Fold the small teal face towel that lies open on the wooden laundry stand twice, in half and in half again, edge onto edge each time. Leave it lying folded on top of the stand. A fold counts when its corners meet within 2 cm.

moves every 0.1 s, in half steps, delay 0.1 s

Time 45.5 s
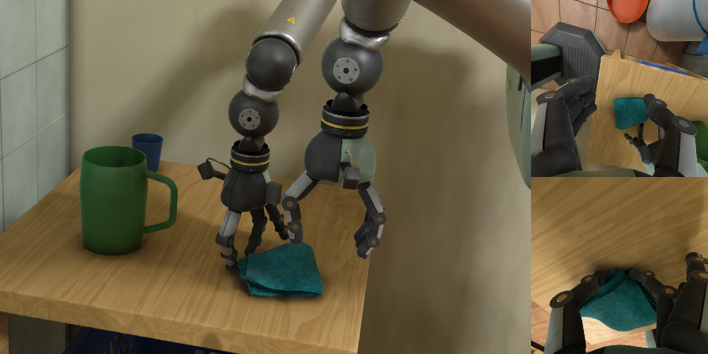C521 R501649547501600500552499586036t500469645i523593636m500523647r477595636e533532598 L529616500501600501400500502070t500545645i523458647m500457647r477457647e529512433

Rr500499500
hold
R500500500
hold
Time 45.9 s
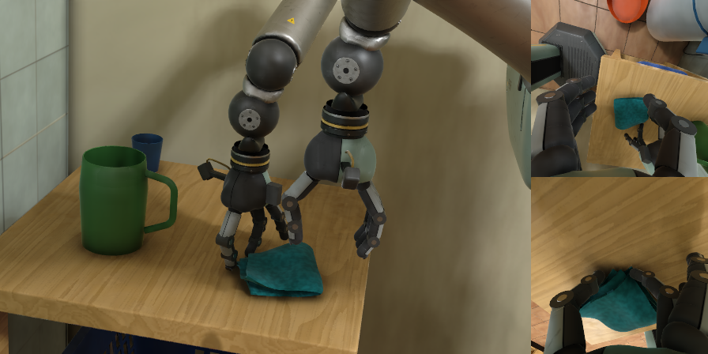C521 R501649547501600500552499586036t500469645i523594636m500523647r477594635e533532598 L529616500501600501400501502070t500545645i523458647m500457647r477457647e529512433

R503500501
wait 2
Rt500509500
Rt500513501
Rt500513501
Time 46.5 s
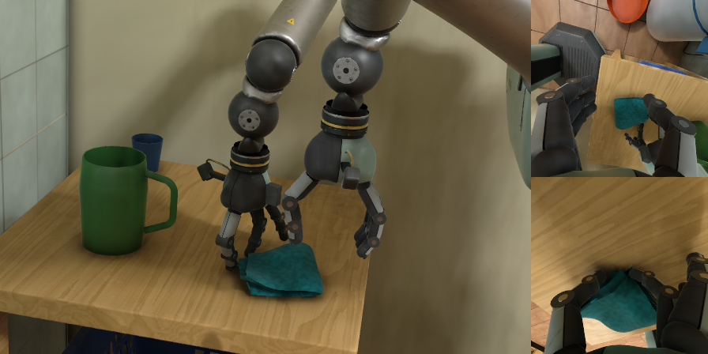C521 R501649547501600500552499586033t500472645i523594636m500522647r477594635e533532598 L529616500501600501400501502070t500545645i523458647m500457647r477457647e529512433

Rt500514500
Rt500512499
hold
hold
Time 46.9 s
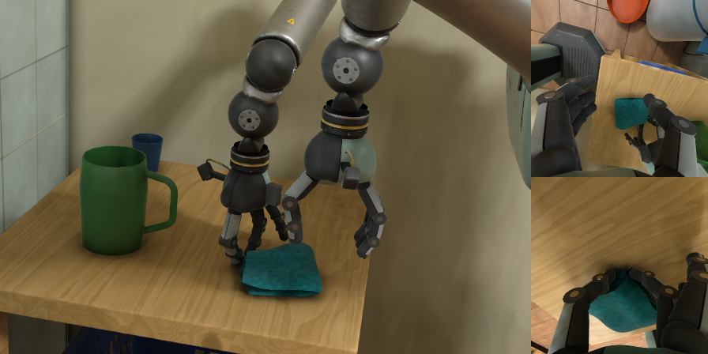C521 R501649547501600500552499586018t500487645i523594636m500522647r477594635e533532598 L529616500501600501400501502070t500545645i523458647m500457647r477457647e529512433

hold
hold
hold
R501500502499510503500
R499500503499522503500
